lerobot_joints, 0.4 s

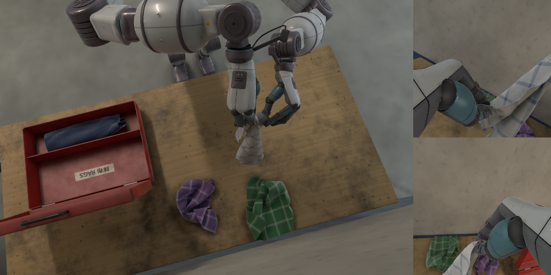R joints 153 20 -87 75 67 -93 88, 912 -14 1245, 23 13 -96, 83 -54 13, 0, tips 23 51 154, 29 66 156, 7 58 153. L joints 94 38 -39 110 39 -69 99, 878 82 1049, 40 -74 -54, -88 -47 -2, 0, tips 22 -47 153, 30 -63 155, 5 -58 153. Torso joints 280. Base. Camera 1165 -187 2020, -29 6 -96, 30 95 -4
{"right_j1.pos": 152.7, "right_j2.pos": 20.0, "right_j3.pos": -87.1, "right_j4.pos": 75.2, "right_j5.pos": 67.1, "right_j6.pos": -92.9, "right_j7.pos": 87.9, "right_grip.pos": 0, "right_thumb_x.pos": 22.7, "right_thumb_y.pos": 50.6, "right_thumb_z.pos": 153.8, "right_index_x.pos": 28.8, "right_index_y.pos": 65.7, "right_index_z.pos": 155.5, "right_middle_x.pos": 6.8, "right_middle_y.pos": 57.7, "right_middle_z.pos": 153.3, "left_j1.pos": 94.0, "left_j2.pos": 37.7, "left_j3.pos": -38.6, "left_j4.pos": 110.3, "left_j5.pos": 38.7, "left_j6.pos": -68.7, "left_j7.pos": 98.9, "left_grip.pos": 0, "left_thumb_x.pos": 21.7, "left_thumb_y.pos": -47.0, "left_thumb_z.pos": 153.4, "left_index_x.pos": 30.0, "left_index_y.pos": -63.1, "left_index_z.pos": 155.1, "left_middle_x.pos": 5.4, "left_middle_y.pos": -58.2, "left_middle_z.pos": 153.1, "t1.pos": 280.0, "forward.pos": 0.0, "left.pos": 0.0, "turn_left.pos": 0.0}

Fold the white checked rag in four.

{"right_j1.pos": 150.5, "right_j2.pos": 22.5, "right_j3.pos": -86.0, "right_j4.pos": 76.6, "right_j5.pos": 67.9, "right_j6.pos": -88.5, "right_j7.pos": 81.7, "right_grip.pos": 0, "right_thumb_x.pos": 25.2, "right_thumb_y.pos": 84.1, "right_thumb_z.pos": 138.6, "right_index_x.pos": 28.9, "right_index_y.pos": 41.4, "right_index_z.pos": 144.6, "right_middle_x.pos": 6.6, "right_middle_y.pos": 50.4, "right_middle_z.pos": 148.4, "left_j1.pos": 104.6, "left_j2.pos": 39.9, "left_j3.pos": -41.8, "left_j4.pos": 101.0, "left_j5.pos": 53.6, "left_j6.pos": -74.5, "left_j7.pos": 79.8, "left_grip.pos": 0, "left_thumb_x.pos": 25.6, "left_thumb_y.pos": -79.5, "left_thumb_z.pos": 138.9, "left_index_x.pos": 28.2, "left_index_y.pos": -39.1, "left_index_z.pos": 144.1, "left_middle_x.pos": 6.6, "left_middle_y.pos": -51.0, "left_middle_z.pos": 149.0, "t1.pos": 280.1, "forward.pos": 0.0, "left.pos": 0.0, "turn_left.pos": 0.0}
